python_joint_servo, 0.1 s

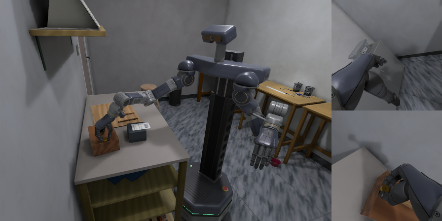R joints 24 67 -51 57 27 -76 36, 702 -241 99, 0 0 -100, 96 -29 0, 15, tips 16 30 124, 20 61 126, 2 58 125, -10 41 63, -21 40 56. L joints 99 37 -42 129 56 -99 -5, 341 420 172, 20 3 -98, -96 -17 -20, 96, tips 15 12 123, 21 -106 124, 4 -106 125, -13 -107 122, -28 -104 102. Torso joints 520. Base. Camera 1046 569 680, -64 -64 -44, -72 70 3
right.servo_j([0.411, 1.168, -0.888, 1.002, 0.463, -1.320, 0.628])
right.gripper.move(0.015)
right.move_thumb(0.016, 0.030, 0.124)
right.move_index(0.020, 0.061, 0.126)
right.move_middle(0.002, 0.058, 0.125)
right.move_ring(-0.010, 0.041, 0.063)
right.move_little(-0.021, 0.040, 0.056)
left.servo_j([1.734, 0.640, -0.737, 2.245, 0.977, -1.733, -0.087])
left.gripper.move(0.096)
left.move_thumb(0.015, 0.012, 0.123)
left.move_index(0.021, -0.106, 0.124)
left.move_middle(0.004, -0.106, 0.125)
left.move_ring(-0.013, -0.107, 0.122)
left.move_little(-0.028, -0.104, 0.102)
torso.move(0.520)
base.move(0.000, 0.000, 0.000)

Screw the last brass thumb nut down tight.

right.servo_j([0.411, 1.167, -0.888, 1.002, 0.461, -1.321, 0.631])
right.gripper.move(0.021)
right.move_thumb(0.022, 0.027, 0.124)
right.move_index(0.021, 0.065, 0.126)
right.move_middle(-0.001, 0.061, 0.125)
right.move_ring(-0.010, 0.041, 0.062)
right.move_little(-0.021, 0.040, 0.057)
